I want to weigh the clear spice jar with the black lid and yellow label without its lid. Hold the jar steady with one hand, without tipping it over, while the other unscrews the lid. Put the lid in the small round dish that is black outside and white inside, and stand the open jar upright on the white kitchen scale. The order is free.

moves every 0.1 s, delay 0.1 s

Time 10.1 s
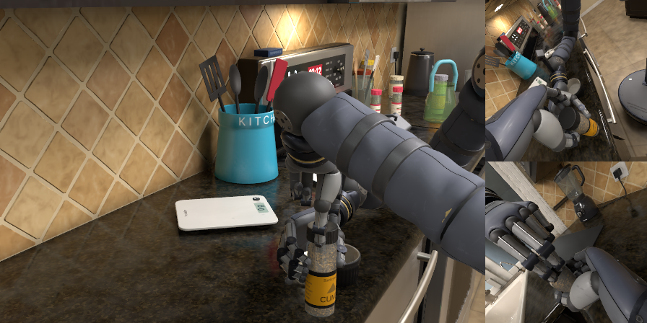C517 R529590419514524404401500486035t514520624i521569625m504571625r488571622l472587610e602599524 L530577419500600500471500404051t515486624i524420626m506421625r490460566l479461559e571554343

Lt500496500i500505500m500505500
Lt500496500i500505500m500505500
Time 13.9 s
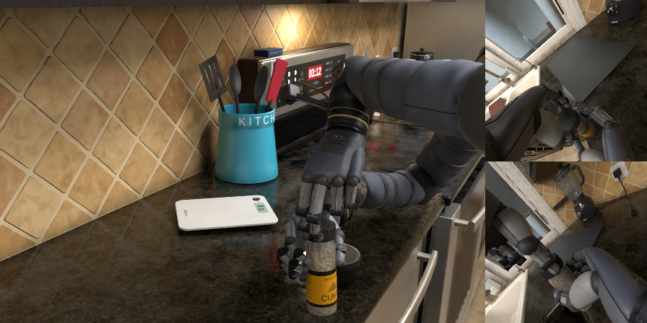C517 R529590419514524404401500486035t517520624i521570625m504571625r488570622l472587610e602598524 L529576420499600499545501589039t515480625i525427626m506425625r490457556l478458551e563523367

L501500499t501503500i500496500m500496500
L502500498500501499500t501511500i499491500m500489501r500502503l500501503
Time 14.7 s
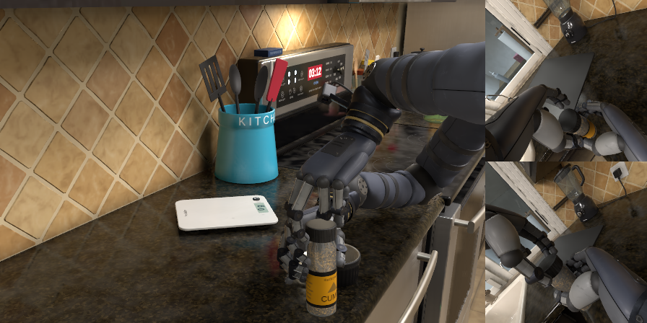C517 R529590419514524404401500486035t516520624i521570625m504571625r488570622l472587610e602598524 L529576419500600499592500540059t515490625i524417626m506416625r490460563l478460557e566516351

L501500499501555500500r500500502
L500500500501556500500r500500502l501500501
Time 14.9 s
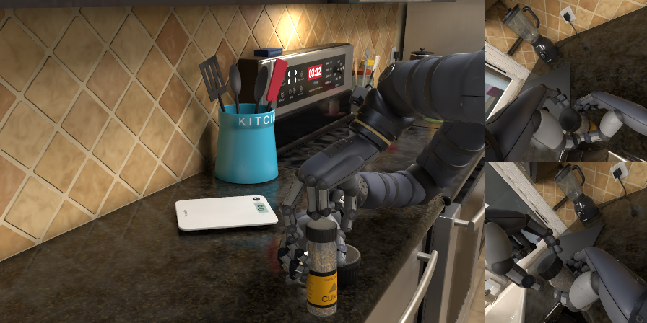C517 R529590419514524404401500486035t516520624i521570625m504571625r488570622l472587610e602598524 L529577419500600499600500500058t515490625i523417626m506416625r490460564l478460558e570517340

L500499500501552500500
L500500500501547500500e514507472
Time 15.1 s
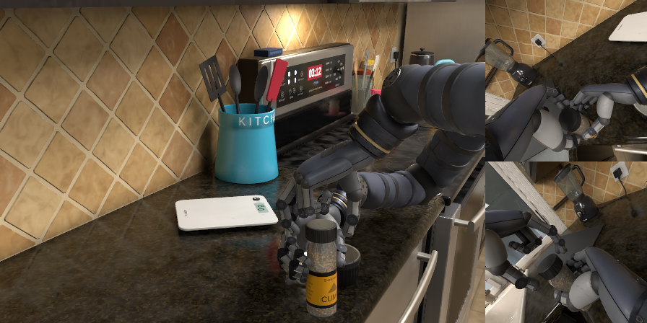C517 R529590418514524404401500486035t516520624i521570625m504571625r488570622l472587610e602598524 L529576419500600499592500461058t515490625i523417626m506416625r490460565l479460559e573519332

L499500500501544500500l500501501
L499499500501541500500
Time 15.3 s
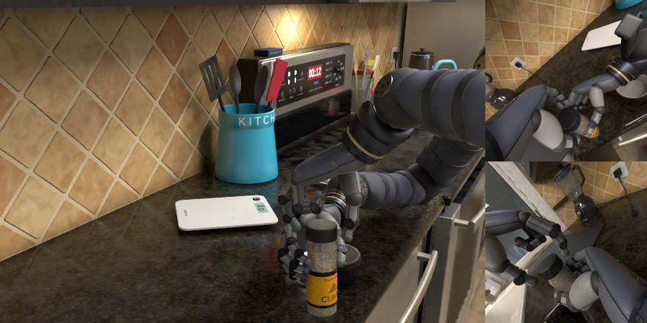C517 R529590419514524404401500486035t516520624i521570625m504571625r488570622l472587610e602598524 L529576419500600499575500433058t515490625i523417626m506416625r490460566l479460559e575520328

Rt500543483 L499500500501539500500
L499500500500532500500
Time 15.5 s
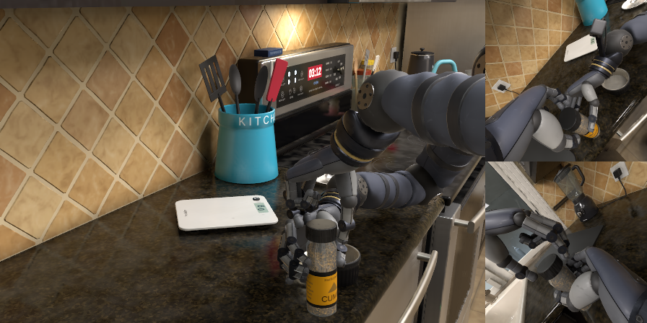C517 R529590419514524404401500486035t516520624i521570625m504571625r488571622l472587610e602598524 L529576419500600500552500415058t515490625i523417626m506416625r490460566l478461560e576523327

L500500500500517500500
hold
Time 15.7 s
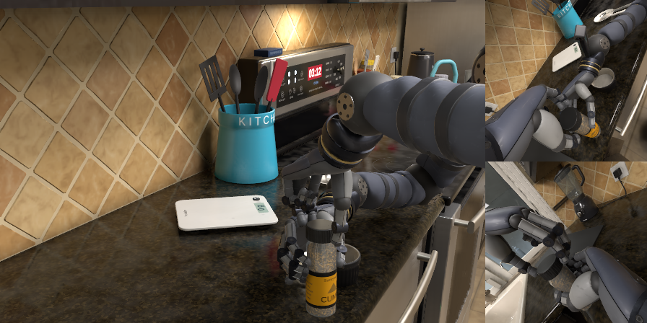C517 R529590419514524404401500486035t515520624i521569625m504571625r488571622l472587610e602598524 L529576419500600500539500408058t515490625i523417626m506416625r490460566l478461560e575526327

hold
hold
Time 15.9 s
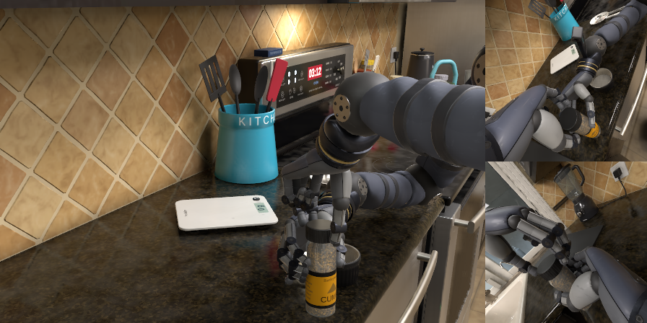C517 R529590419514524404401500486035t515520624i521569625m504571625r488571622l472587610e602598524 L529576419500600500539500408058t515490625i523417626m506416625r490460566l478461560e575526327

L499500500t500495500i500504500m500505500
L498500501
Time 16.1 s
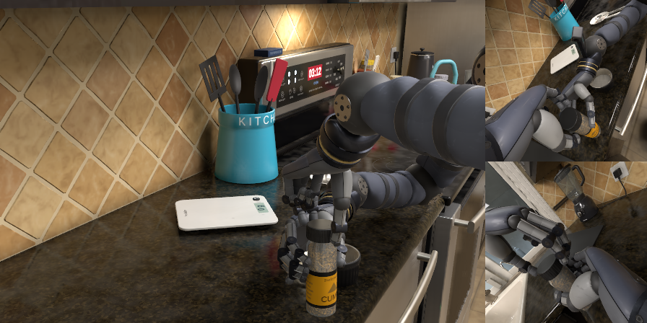C517 R529590419514524404401500486035t515520624i521569625m504571625r488571622l472587610e602598524 L529576419500600500539500408058t515490625i523417626m506417625r490460566l478461560e575526327

Li500504500m500505500
L500500501t500496500i500505500m500505500
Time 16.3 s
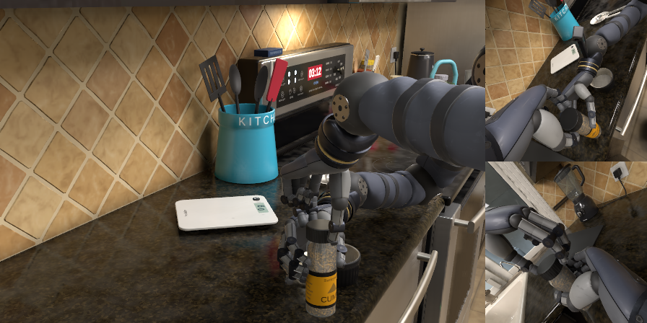C517 R529590419514524404401500486035t515520624i521569625m504571625r488571622l472587610e602598524 L529576420500600500539500408050t515486625i523420626m506421626r490460566l478461560e575526327

Lt500496500i500505500m500505500
Lt500496500i500506500m500505500
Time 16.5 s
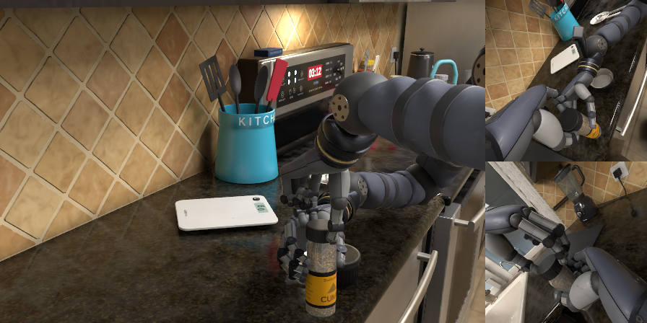C517 R529590419514524404401500486035t515520624i521569625m504571625r488571622l472587610e602598524 L529576420500600500539500408045t515484625i523423626m506424626r490460566l478461560e575526328

Lt500496500i500506500m500505500
Lt500501500i500506500m500505500
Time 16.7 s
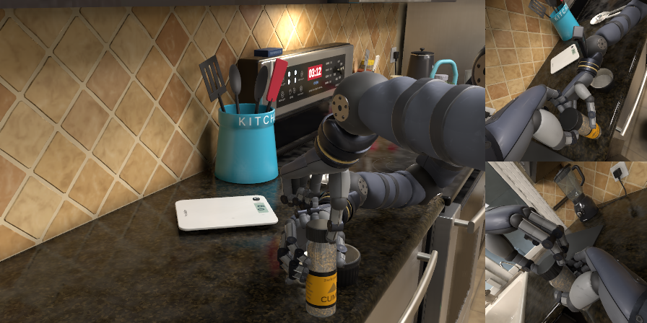C517 R529590419514524404401500486035t515520624i521569625m504571625r488571622l472587610e602598524 L529576420500600500539500408041t515483625i523427626m506427626r490460566l478461560e575526327

Li500501500m500506500
Lt500498499i500502499m500501499
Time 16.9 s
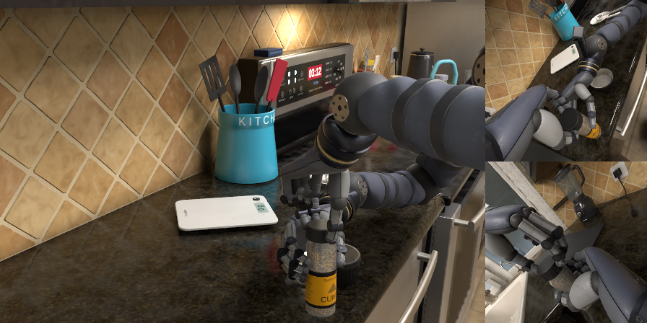C517 R529590419514524404401500486035t515520624i521569625m504571625r488571622l472587610e602598524 L529576420500600500539500408040t515484625i524428626m506430626r490460566l478461560e575526327

Lt501479496i499509498m500506497r500500499l501500499
Lt502466491i499516496m500512495r500500497l501500497
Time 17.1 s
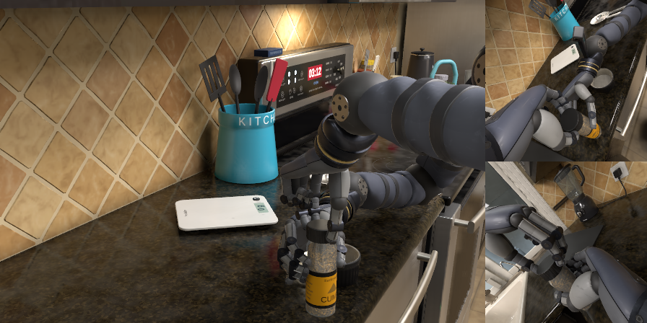C517 R529590419514524404401500486035t515520624i521569625m504571625r488571622l472587610e602598524 L529576420500600500539500408038t515483624i524429625m506430625r490460566l478461559e575526328

Lt503466490i498517496m499514495
Li498518495m499515495r500500497
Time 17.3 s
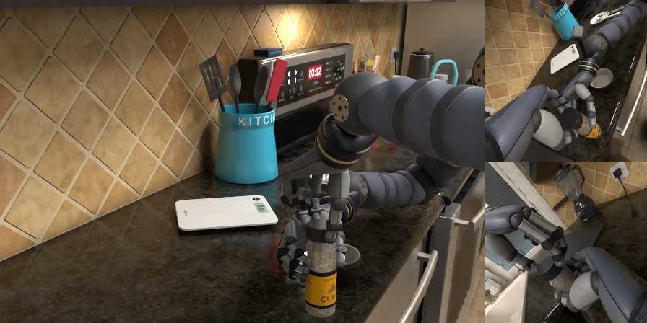C517 R529590419514524404401500486035t515520624i521569625m504571625r488571622l472587610e602598524 L529577420500600500539500408035t515480624i524429625m506430625r490460563l479461557e575526327

Lr500500497l501499497
hold
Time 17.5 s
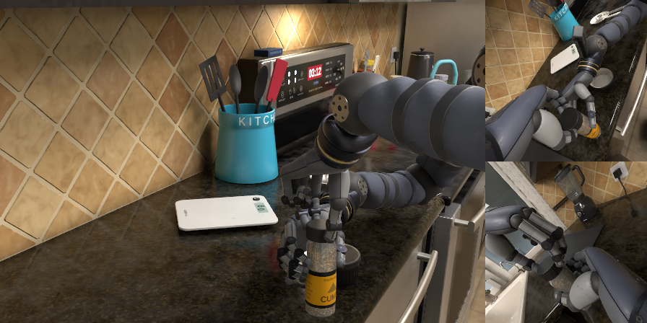C517 R529590419514524404401500486035t515520624i521569625m504571625r488571622l472587610e602598524 L529577420500600500539500408035t515480624i524429625m506431625r490460562l479461556e575526327

Lr500500497
Lr500499497l500500498
hold
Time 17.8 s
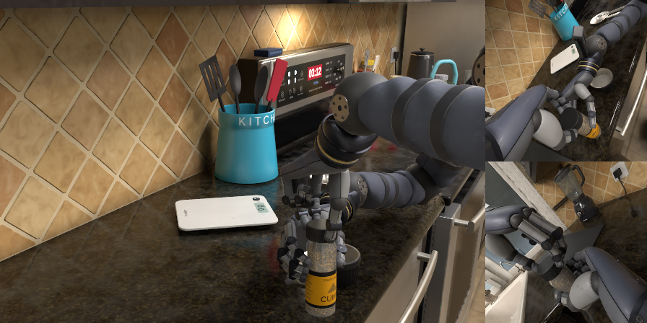C517 R529590419514524404401500486035t515520624i521569625m504571625r488571622l472587610e602598524 L529576420500600500539500408035t515480624i524429625m506431625r490460560l479460554e575526327

L500499500500498500500r500499497l500500498
L500499500500490500500
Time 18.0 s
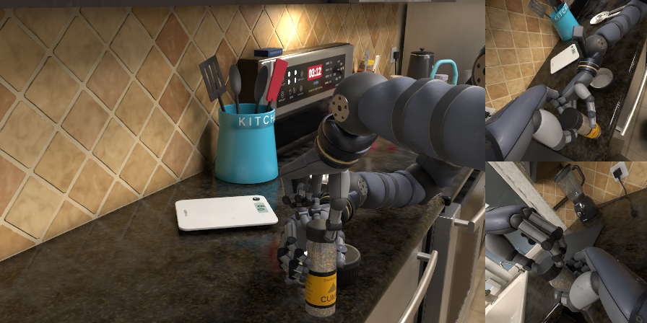C517 R529590419514524404401500486035t515520624i521569625m504571625r488571622l472587610e602598524 L529576420500600500539500408035t515480624i524429625m506431625r490459558l479460553e575526327

L501499500500479500500
L501500499500470500500i497519495r500499499l500499499e501490500
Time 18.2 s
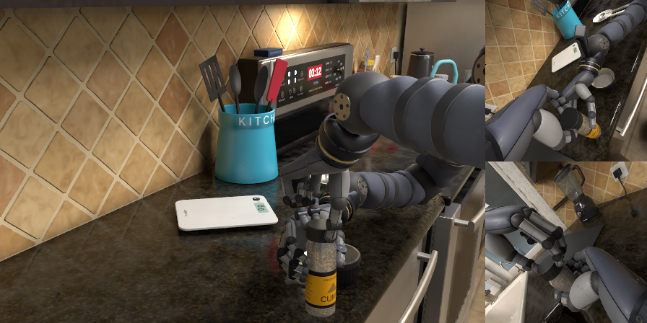C517 R529590419514524404401500486035t515520624i521569625m504571625r488571622l472587610e602598524 L529576420500600499548499413035t515480624i524429625m506431625r490459557l479460552e576523327

L501500499500465501500e498503503
L501500500500461500500r500498499
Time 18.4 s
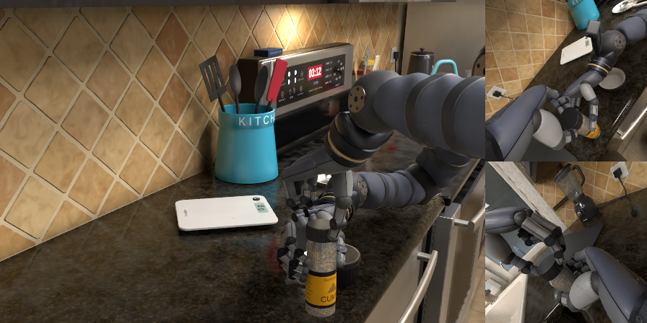C517 R529590419514524404401500486035t515520624i521569625m504571625r488571622l472587610e602598524 L529576419500600499568499426035t515480624i524429626m506431625r490459557l479460552e575523327

L500499500501455500500t504466489i498520494m500515494l500499499
Rt503543483 L501499500500451500500t505460485i498523493m500518493
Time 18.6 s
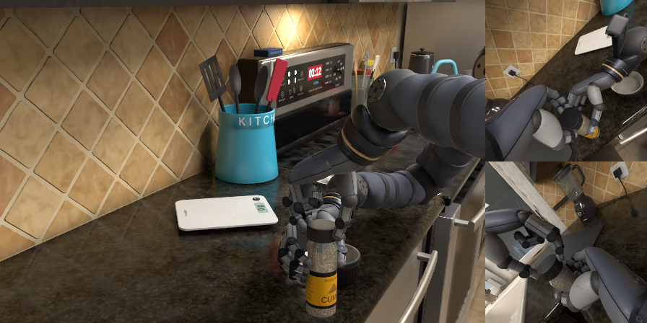C517 R529590418514524404401500486035t515520624i521569625m504571625r488571622l472587610e602598524 L529576419500600500587500450035t515480624i523429626m505431625r490458556l478459551e573523331

L501500500500447500500t506456482i497525492m500520492l500499500
L502500500500445500500e482495545
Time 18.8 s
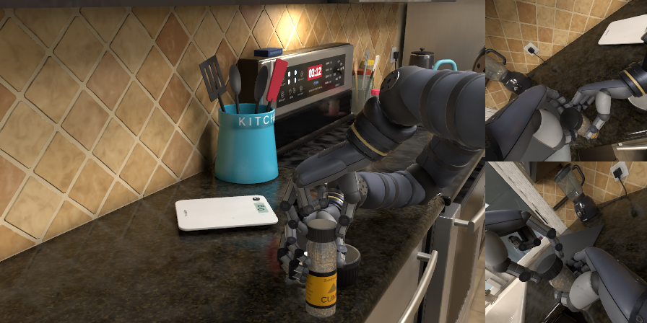C517 R529590418514524404401500486035t515520624i521569625m504571625r488571622l472587610e602598524 L529576419500600500599500485035t514480624i524429626m506431625r490457556l478458551e570522338

L502500500499444500500
L502500501499444499500e487488552
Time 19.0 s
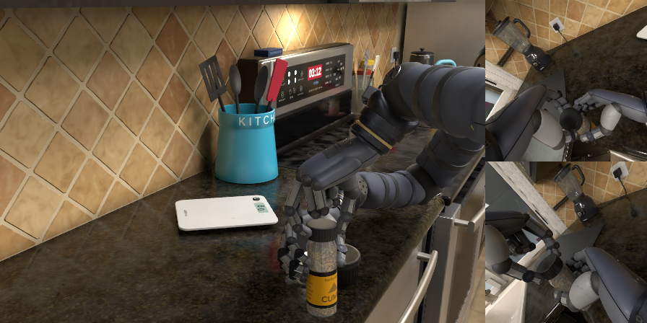C517 R529590419514524404401500486035t516520624i521569625m504571625r488571622l472587610e602598524 L529576419499600501597501526034t514480624i523429626m506431625r490457556l478458551e566522348

L502500501500444499500e492479553
L502499502500446499500
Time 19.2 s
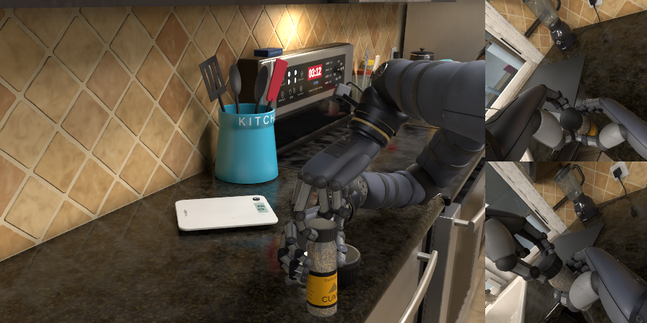C517 R529590419514524404401500486035t516520624i521569625m504571625r488570622l472587610e602598524 L529576419499600500578500563034t515480624i523429626m506431625r490457556l478458551e565517359

L502496501499464499500e497499529
L502494500499486499500
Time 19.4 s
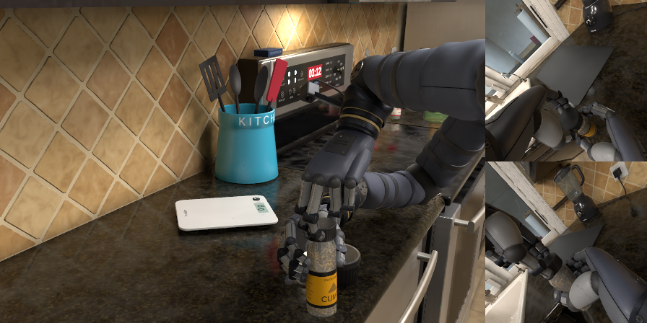C517 R529590419514524404401500486035t516520624i521569625m504571625r488570622l472587610e602598524 L530576419499600500550500587034t515480624i523429626m506431625r490457556l478458551e564517366

L501495499t505459484i498524492m500518493
Lt504466489i498520494m500514495l500500499
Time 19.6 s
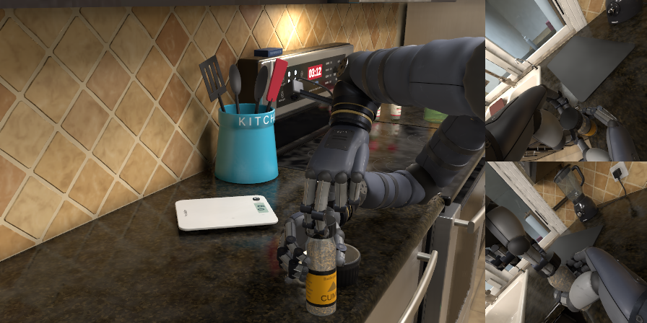C517 R529590419514524404401500486035t516520624i521569625m504571625r488570622l472587610e602598524 L530574419499600499545501589034t516480624i523429626m506431625r490457556l478458551e564516366

Lt503468490i498519495m500513496
Lm500513495
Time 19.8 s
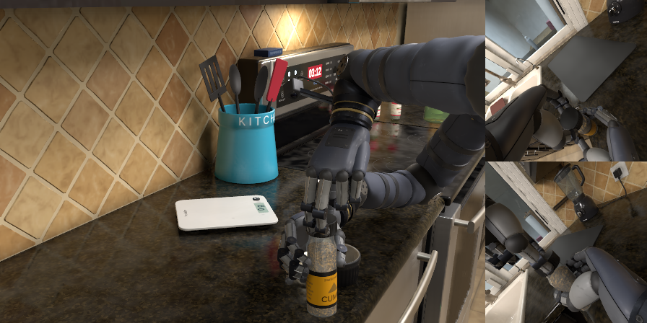C517 R529590418514524404401500486035t516520624i521569625m504571625r488570622l472587610e602598524 L530574419500600499545501589035t516480624i524429626m506431625r490457556l478458551e564516366

Ll501500500
hold
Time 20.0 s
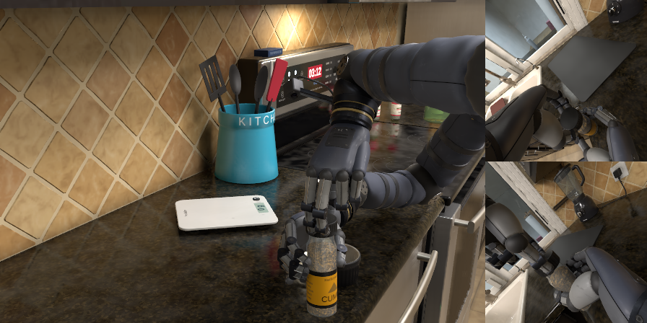C517 R529590419514524404401500486035t516520624i521569625m504571625r488570622l472587610e602598524 L530574419500600499545501589035t516480624i524429626m506431625r490457556l478458550e564516366

L501494501500502500500
L503483504500507501500
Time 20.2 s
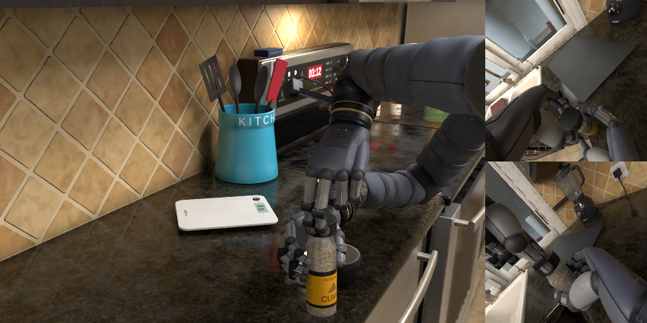C517 R529590419514524404401500486035t516520624i521569625m504571625r488570622l472587610e602598524 L530574419500600499545501589035t516480624i524429626m506431625r490457556l478458550e564516366

L507478511499515502500
L514483521497525503500
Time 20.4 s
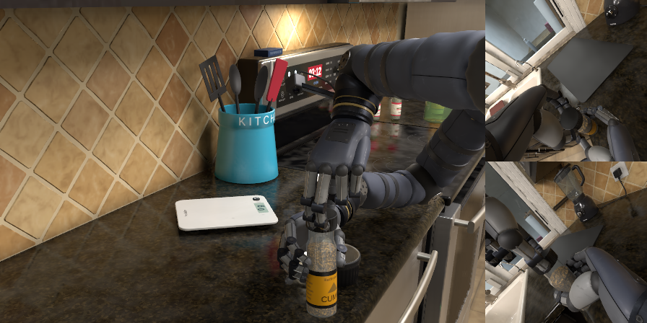C517 R529590419514524404401500486035t516520624i521569625m504571625r488570622l472587610e602598524 L531569421499600499552501586035t516480624i524429626m506431625r490457556l478458550e565513366

R499496504 L518493529496532503500
R496490511 L518501532496534504500e502491508
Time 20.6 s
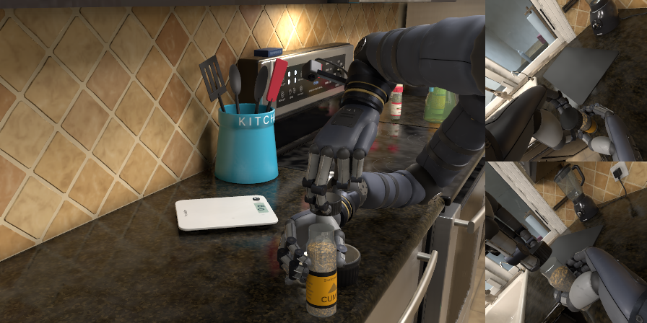C517 R529590419514524404401500486035t516520624i521569625m504571625r488570622l472587610e602598524 L533567424497600498564504577035t516480624i524429626m506431625r490457556l478458550e565511367

R493487523500502500500 L516507533497535505500
R489491536500508500500 L513513532497535505500e497512503
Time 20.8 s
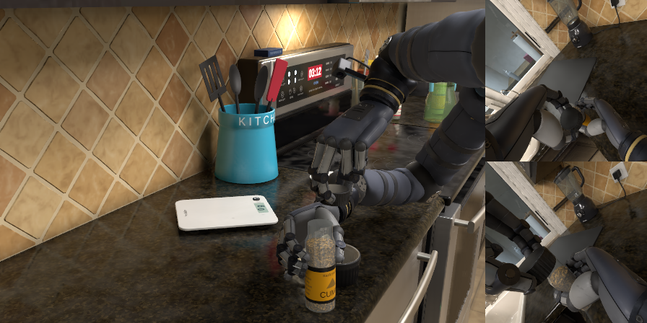C517 R528587422513524404401500486035t516520624i521569625m504571625r488570622l472587610e602595528 L537567433492600496585509553035t516480624i524429626m506431625r490457556l478458550e565509369

R486496544500513500500 L510518531498534506500t503466489i498520494m500514495e493532497
R485499547500515500500 L508521530500534506500t503462487i498522493m499516494e493543492
